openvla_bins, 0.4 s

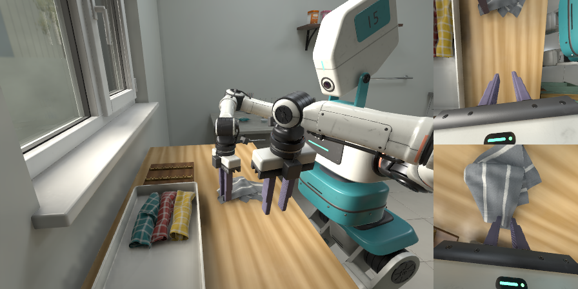R 33 185 846, 2 94 34, 43 31 -85, 26. L 143 153 575, -1 85 53, 96 -14 23, 33. Base. Camera 485, -1 -94 -34

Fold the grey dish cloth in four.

128 128 127 128 128 128 41 128 128 128 128 128 128 67 128 128 128
